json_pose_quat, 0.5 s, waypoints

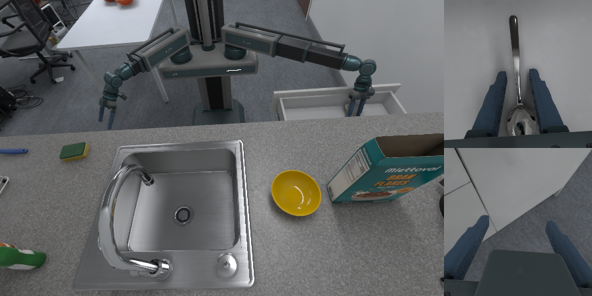R 498 -550 59, 51 -44 -74, -65 -76 0, 80. L 519 744 18, 41 0 -91, 0 -100 0, 31. Camera 1213 125 836, -55 -5 -83, 1 100 -7
{"right": {"position": [0.498, -0.550, 0.059], "rotation": [0.126, 0.876, -0.321, 0.338], "gripper": 0.080}, "left": {"position": [0.519, 0.744, 0.018], "rotation": [0.000, 0.977, 0.002, 0.212], "gripper": 0.031}}

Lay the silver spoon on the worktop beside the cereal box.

{"right": {"rotation": [0.127, 0.875, -0.321, 0.339]}, "left": {"position": [0.519, 0.745, 0.017], "gripper": 0.000}}
